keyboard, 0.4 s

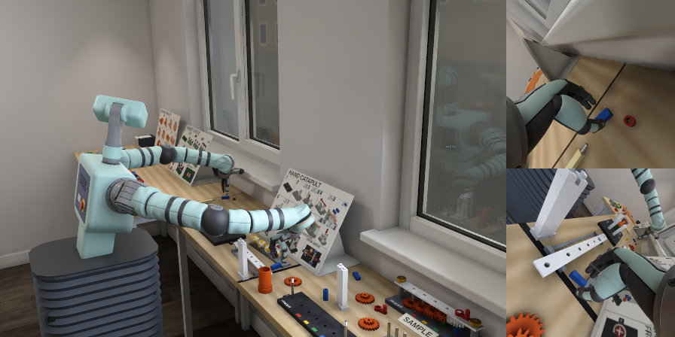R 66 764 1557, -1 100 1, -62 -1 79, 30, tips 13 18 104, 17 61 105, 3 61 105. L -160 777 2343, 0 100 0, 24 0 -97, 30, tips 12 -19 104, 18 -61 105, 3 -61 105. Base. Camera 816, -1 27 96, 100 3 0

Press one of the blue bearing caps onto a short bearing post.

R> f6
